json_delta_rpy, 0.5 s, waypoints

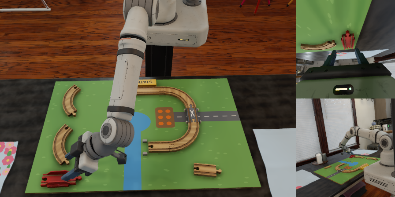R 801 -225 70, 10 -70 -71, 99 14 0, 60. Camera 1204 45 828, -68 -6 -74, -8 100 0

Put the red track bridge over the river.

{"arm": {"position": {"x": 15.0, "y": -31.9, "z": -10.4}, "rotation": {"roll": -0.6, "pitch": 0.0, "yaw": 0.5}}}
